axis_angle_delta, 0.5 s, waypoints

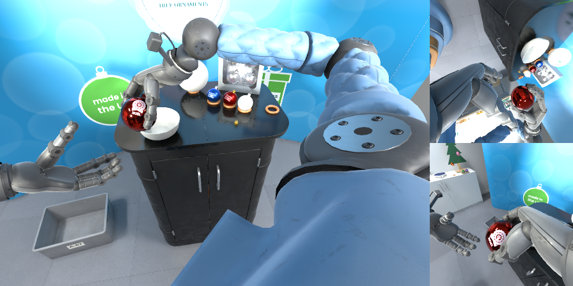R 457 -284 1177, 1 59 -81, 98 -16 -11, 71, tips 16 3 124, 28 90 125, 6 92 125, -16 85 121. L 470 -174 1159, -25 -92 31, 14 29 95, 96, tips 17 13 122, 29 -106 123, 6 -107 125, -18 -107 121. Head -54 44. Camera 80 -68 1473, 42 -58 -70, -81 -59 0

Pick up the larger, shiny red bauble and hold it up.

right position: 0.8 4.0 0.3; rotation: 0.47 -0.02 0.88 3.6; gripper: 5.6; thumb: 0.1 1.7 0.0; index: -0.1 -1.2 0.0; middle: 0.0 -0.6 0.0; ring: 0.0 0.0 0.0
left position: 0.1 -1.8 -1.0; rotation: -0.53 0.75 0.40 16.4
